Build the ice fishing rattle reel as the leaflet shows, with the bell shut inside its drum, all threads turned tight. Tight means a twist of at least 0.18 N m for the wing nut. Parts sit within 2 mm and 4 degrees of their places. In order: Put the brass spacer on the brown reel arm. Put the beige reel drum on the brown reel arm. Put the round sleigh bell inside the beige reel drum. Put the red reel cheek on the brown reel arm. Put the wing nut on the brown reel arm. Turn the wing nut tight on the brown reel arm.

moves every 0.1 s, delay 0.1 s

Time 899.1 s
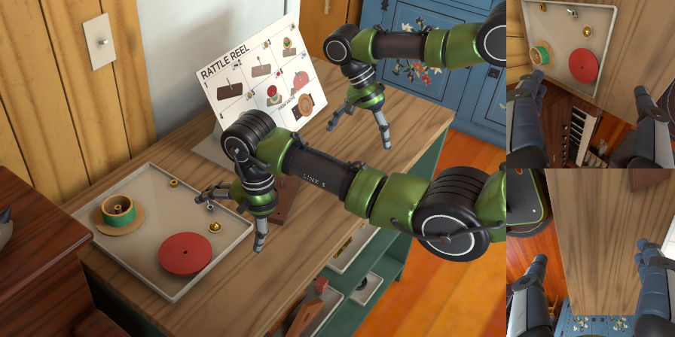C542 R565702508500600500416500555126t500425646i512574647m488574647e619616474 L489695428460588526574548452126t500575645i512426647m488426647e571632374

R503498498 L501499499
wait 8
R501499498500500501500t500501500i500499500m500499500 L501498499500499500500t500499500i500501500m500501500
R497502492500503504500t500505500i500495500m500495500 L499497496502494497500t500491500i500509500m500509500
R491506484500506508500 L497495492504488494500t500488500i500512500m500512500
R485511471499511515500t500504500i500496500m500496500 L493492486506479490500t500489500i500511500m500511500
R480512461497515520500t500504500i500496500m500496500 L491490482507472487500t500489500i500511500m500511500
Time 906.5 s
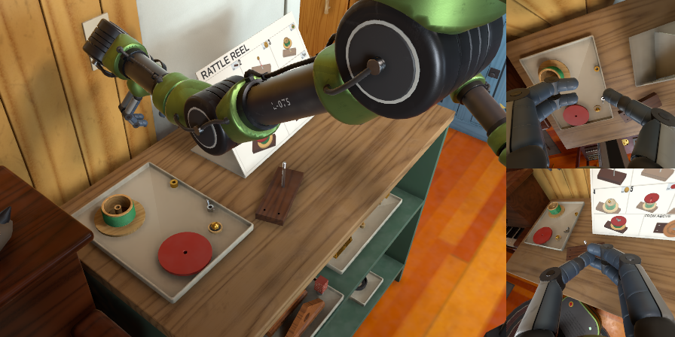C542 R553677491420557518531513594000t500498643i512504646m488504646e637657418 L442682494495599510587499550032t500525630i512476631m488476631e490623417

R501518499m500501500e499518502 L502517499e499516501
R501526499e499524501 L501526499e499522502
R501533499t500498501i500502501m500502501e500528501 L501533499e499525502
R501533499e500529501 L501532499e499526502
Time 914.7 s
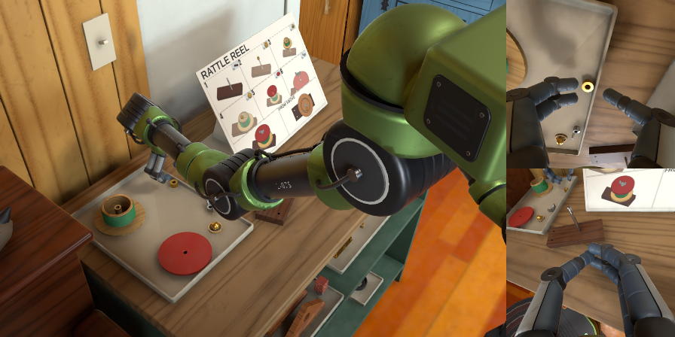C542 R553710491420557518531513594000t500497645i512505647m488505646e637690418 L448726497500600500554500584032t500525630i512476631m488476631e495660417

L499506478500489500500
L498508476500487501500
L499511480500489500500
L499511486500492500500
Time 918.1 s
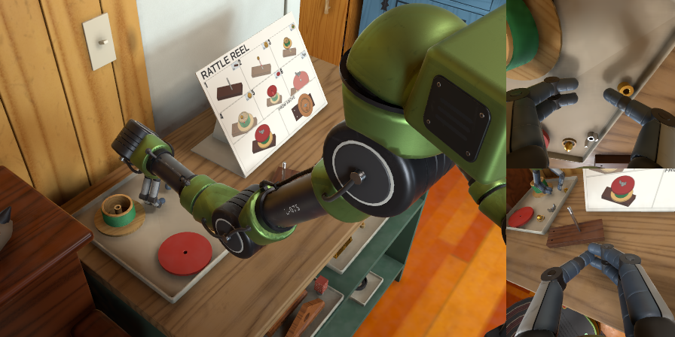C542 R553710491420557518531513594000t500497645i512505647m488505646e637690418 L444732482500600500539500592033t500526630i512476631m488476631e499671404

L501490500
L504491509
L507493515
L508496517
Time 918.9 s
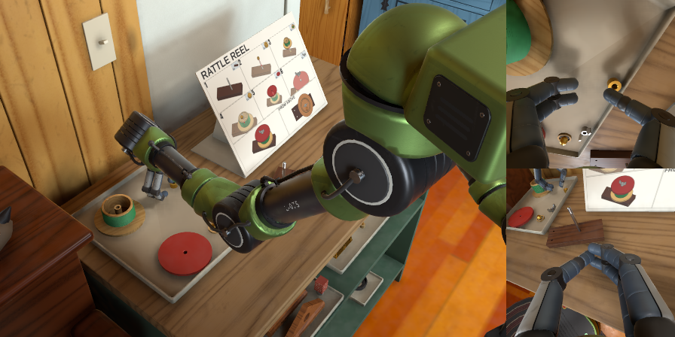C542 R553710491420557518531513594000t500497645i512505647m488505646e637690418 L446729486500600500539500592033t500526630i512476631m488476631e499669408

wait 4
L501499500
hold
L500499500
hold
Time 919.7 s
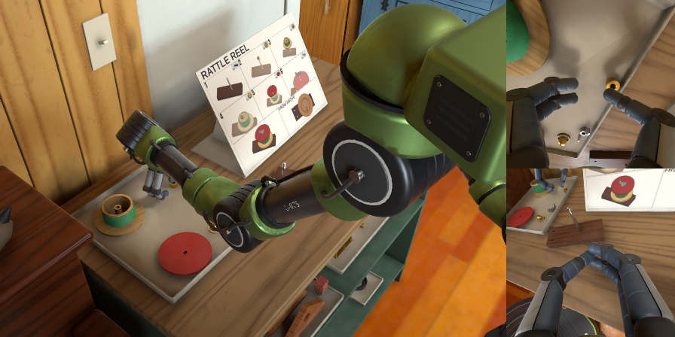C542 R553710491420557518531513594000t500497645i512505647m488505646e637690418 L446729487499600500539500592033t500526630i512476631m488476631e499670408

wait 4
L502501502
L502503504
L502505505500500499500
L502506504
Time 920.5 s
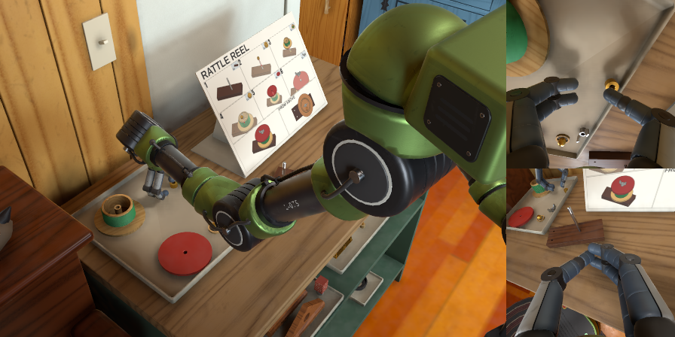C542 R553710491420557518531513594000t500497645i512505647m488505646e637690418 L446730487500600500539500592033t500526630i512476631m488476631e499669408

L501505502
hold
hold
Lt500499500
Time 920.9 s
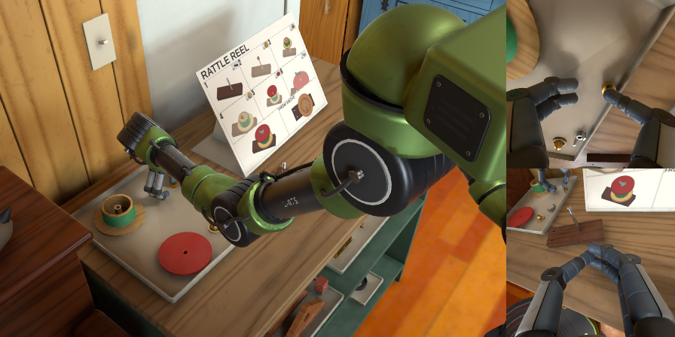C542 R553710491420557518531513594000t500497645i512505647m488505646e637690418 L446731489500600500539500592032t500526630i512476631m488476631e498668409

L501500499t500499499
hold
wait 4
L500500497t500501500
L499500494
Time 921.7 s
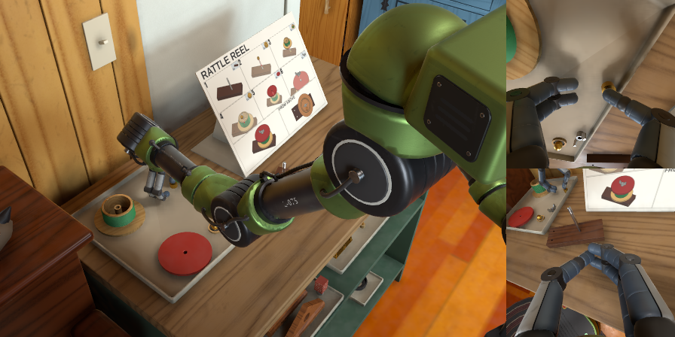C542 R553710491420557518531513594000t500497645i512505647m488505646e637690418 L446732488500600500539500592031t500525629i512476631m488476631e498668409

L498500490
L497500488
L496501487t500500501
L495500487
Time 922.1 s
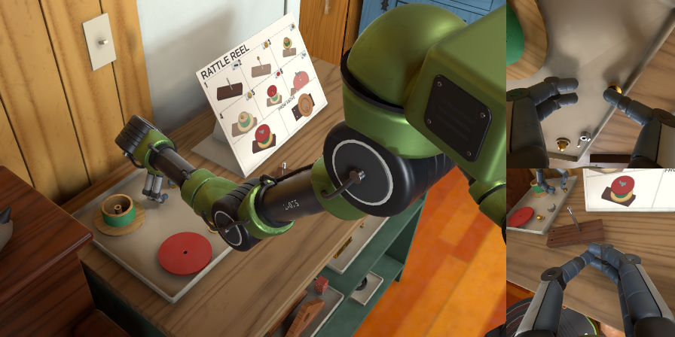C542 R553710491420557518531513594000t500497645i512505647m488505646e637690418 L446732485500600500539500592032t500525629i512476631m488476631e499669407

L495499487
L496499487
L497500488
hold
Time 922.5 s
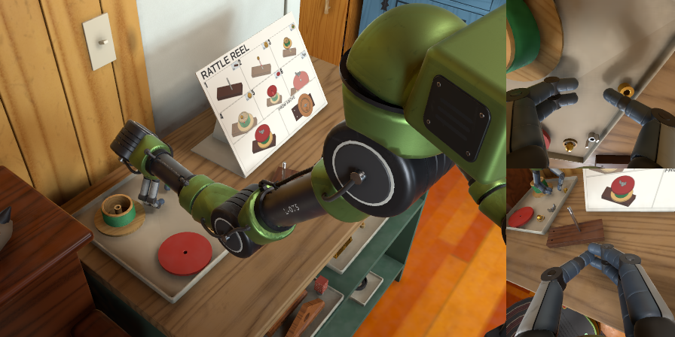C542 R553710491420557518531513594000t500497645i512505647m488505646e637690418 L444732481500600500539500592032t500525630i512476631m488476631e499671405

hold
hold
hold
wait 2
L502493501
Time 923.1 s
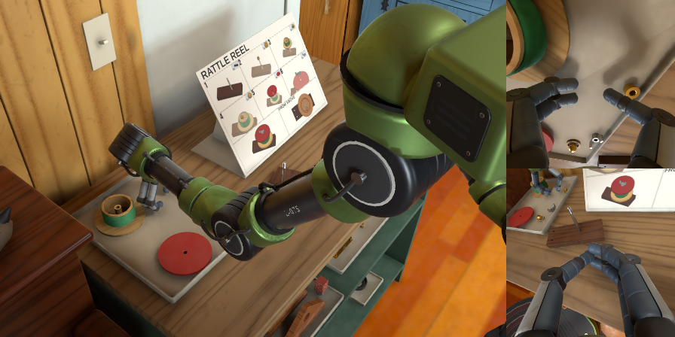C542 R553710491420557518531513594000t500497645i512505647m488505646e637690418 L443732480500600500539500592032t500525630i512476631m488476631e499671404

L503488504501502500500
L506488512501506501500
L508491519501510501500
L511496525500512500500
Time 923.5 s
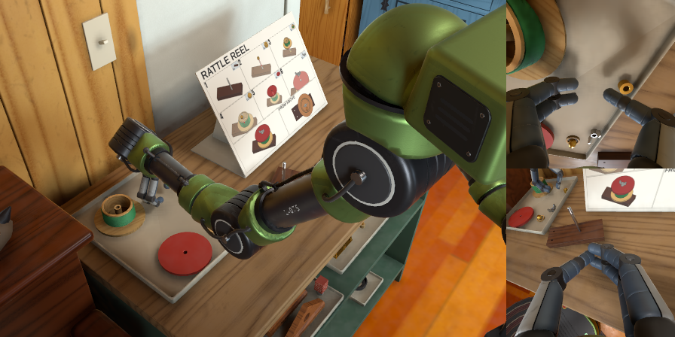C542 R553710491420557518531513594000t500497645i512505647m488505646e637690418 L445730483500600500544500590032t500525630i512476631m488476631e498670406

L511499526500513500500
L509503521500511500500
L507507514
L504507506500504500500
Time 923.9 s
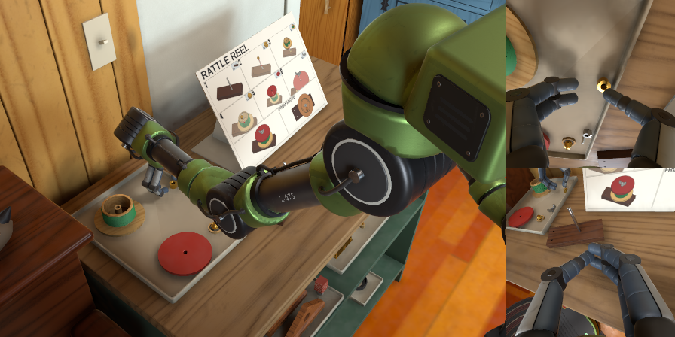C542 R553711491420557518531513594000t500497645i512505647m488505646e637690418 L447730491500600500555500584032t500525630i512476631m488476631e496664412

L502504502
hold
hold
hold
hold
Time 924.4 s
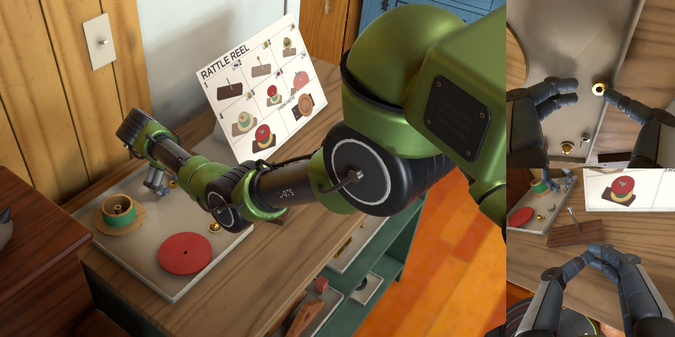C542 R553710491420557518531513594000t500497645i512505647m488505646e637690418 L448732492500600500556500583032t500525630i512476631m488476631e496663413

hold
L501499498
L500500497
L499500496
L497500495
L496500492
L495499490
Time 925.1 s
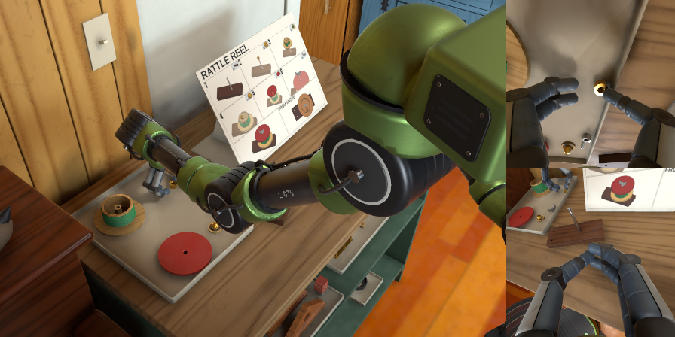C542 R553710491420557518531513594000t500497645i512505647m488505646e637690418 L447732491500600500556500583032t500525630i512476631m488476631e495664413

L494499488
L493499486
L492499486t500499500
L492499487t500499499
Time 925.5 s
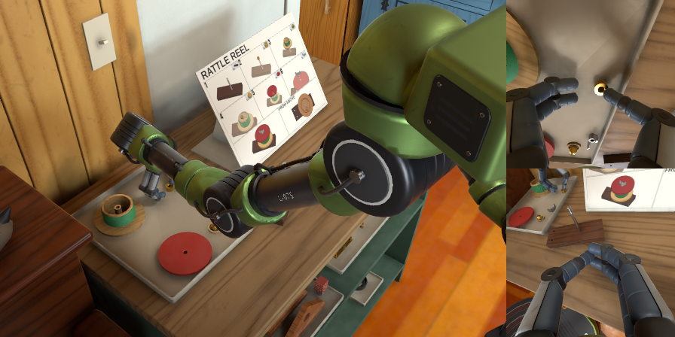C542 R553710491420557518531513594000t500497645i512505647m488505646e637690418 L445732487500600500556500583032t500525630i512476631m488476631e495665410

L495499491
hold
L500499498
hold
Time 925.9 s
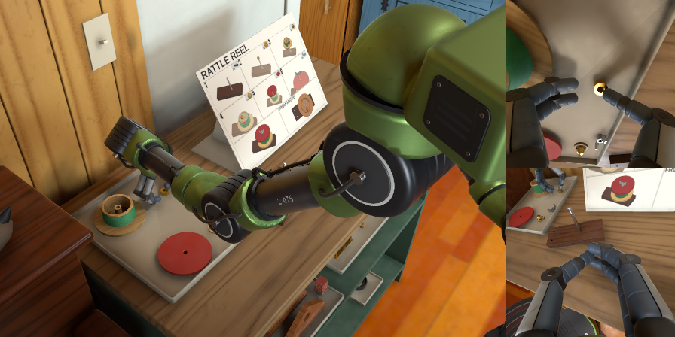C542 R553710491420557518531513594000t500497645i512505647m488505646e637690418 L443732484500600500556500583031t500525629i512476631m488476631e494665409

hold
hold
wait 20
L504501505
L507503510
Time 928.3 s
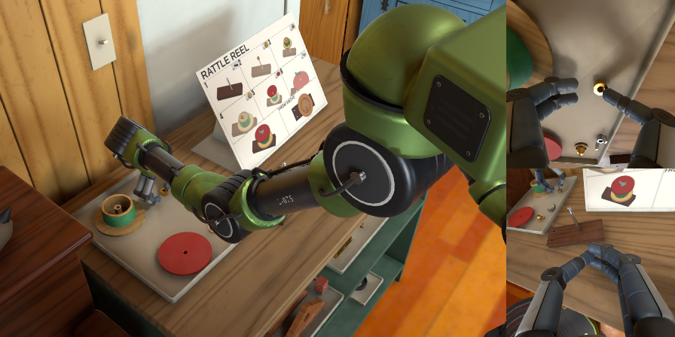C542 R553710491420557518531513594000t500497645i512505647m488505646e637690418 L443732485500600500556500583031t500524629i512476631m488476631e494665409

L507506510
L505509506
L503508501
hold
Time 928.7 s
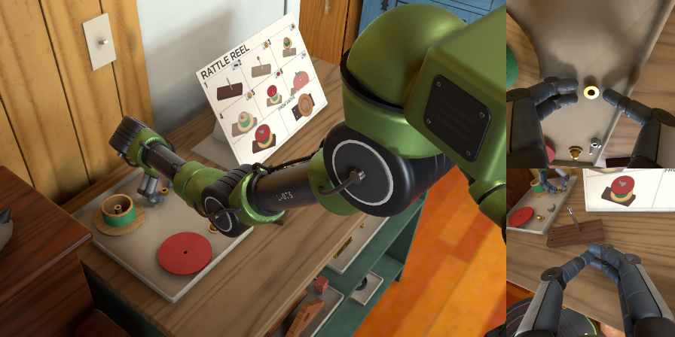C542 R553710491420557518531513594000t500497645i512505647m488505646e637690418 L444735487500600500556500583031t500524629i512476631m488476631e494664412

Lt500501501
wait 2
L501501499
Lt500498501i500504500m500504500
Lt500496501i500505500m500505500
L501500498t500496501i500505500m500505500
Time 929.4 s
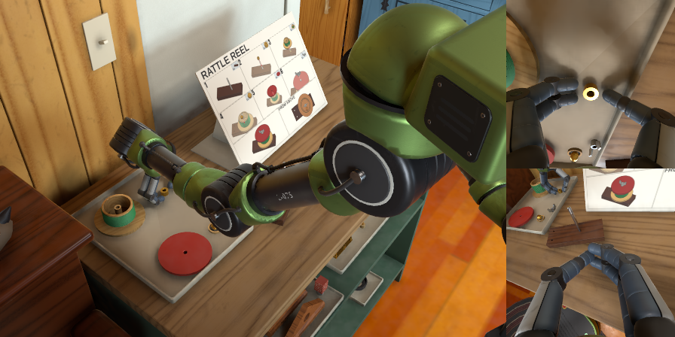C542 R553710491420557518531513594000t500497645i512505647m488505646e637690418 L444735488500600501556499583029t500524629i512478631m488478631e494664412

Lt500495500i500505500m500505500
Lt500495500i500505500m500505500
L500500498t500495500i500505500m500505500
Lt500495501i500505500m500505500
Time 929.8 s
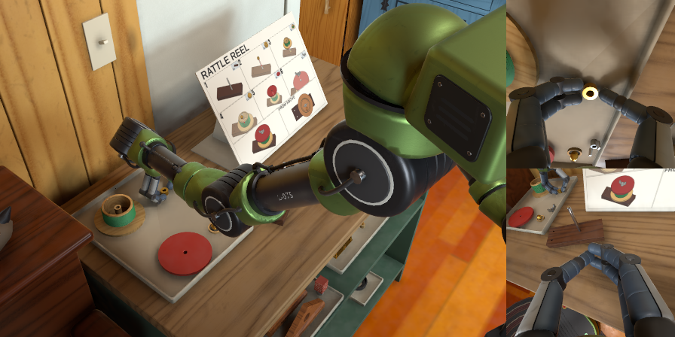C542 R553710491420557518531513594000t500497645i512505647m488505646e637690418 L445735488500600500556500583019t500519629i512483631m488483631e494664411

Lt500496501i500505500m500505500
Lt500500501i500503500m500505500
Lt500499499i500501499m500501499
Lt500497498i500502498m500502498
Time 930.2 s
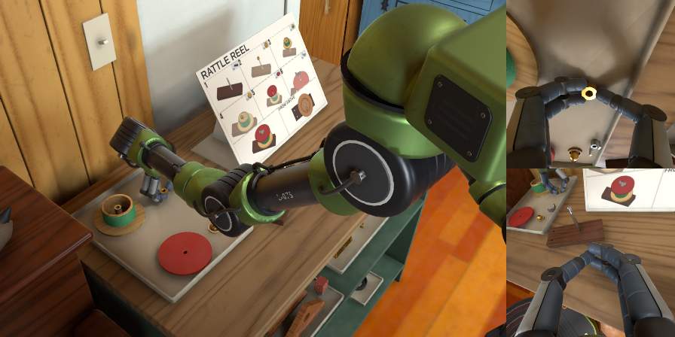C542 R553710491420557518531513594000t500497645i512505647m488505646e637690418 L444735487500600500556500583011t500515630i512487632m488488632e494664411

Lt500496498i500503498
hold
hold
L501499499
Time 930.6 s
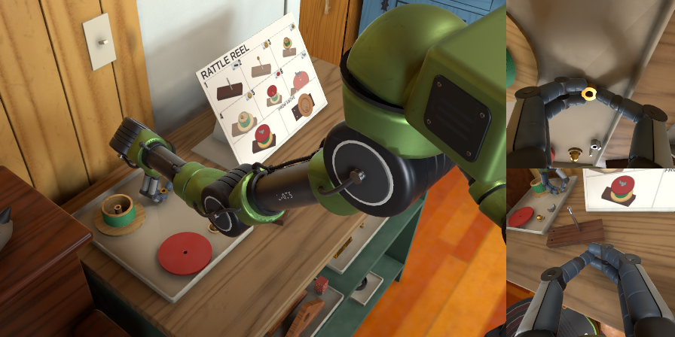C542 R553710491420557518531513594000t500497645i512505647m488505646e637690418 L444735487500600500556500583010t500515629i512487631m488487631e494664411

hold
hold
hold
hold
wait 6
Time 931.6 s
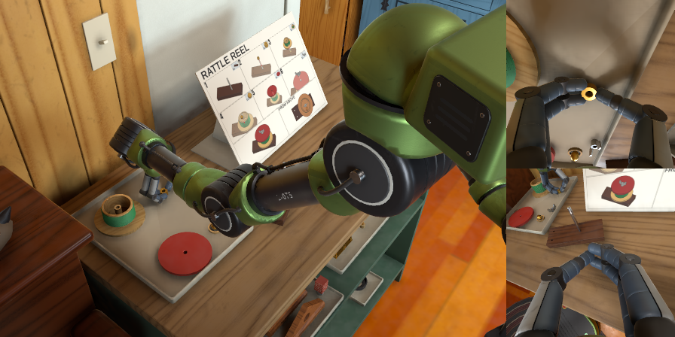C542 R553710491420557518531513594000t500497645i512505647m488505646e637690418 L444735487500600500556500583010t500514629i512487631m488487631e494664411

hold
hold
hold
hold
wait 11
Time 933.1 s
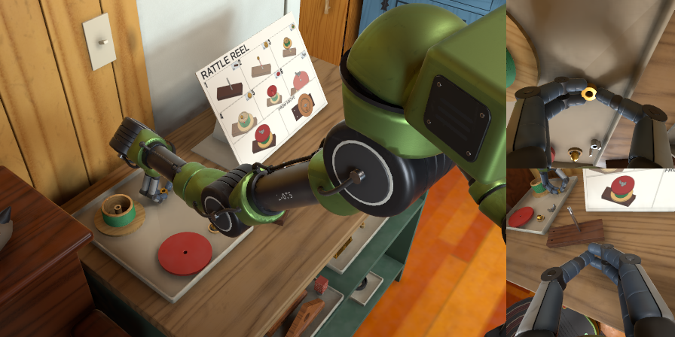C542 R553710491420557518531513594000t500497645i512505647m488505646e637690418 L444735487500600500556500583010t500514629i512487631m488487631e494664411

hold
hold
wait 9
L501490499
L503480499
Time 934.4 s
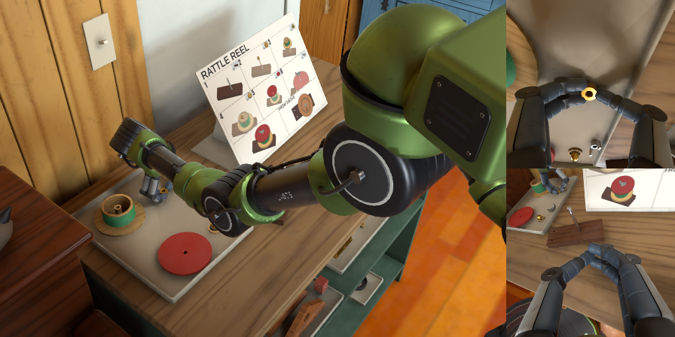C542 R553710491420557518531513594000t500497645i512505647m488505646e637690418 L444735487500600500556500583010t500514629i512487631m488487631e494664411

L513468500500499500500
L527463501
L544466502500498500500
L558472502500497500500
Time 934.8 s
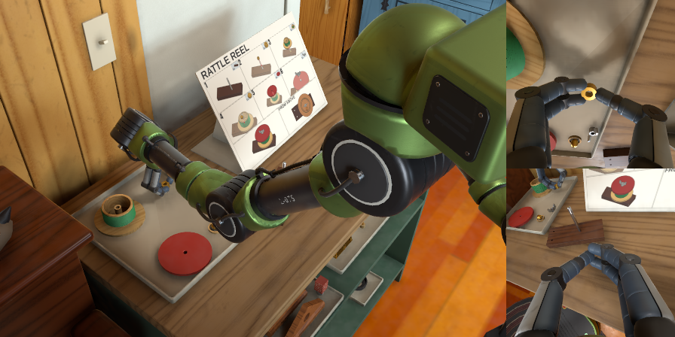C542 R553710491420557518531513594000t500497645i512505647m488505646e637690418 L449726488500600500555500583010t500514629i512487631m488487631e500669409

L566480502500496500500
L570484502500495500500
L571487502500494500500
L571488502500492499500
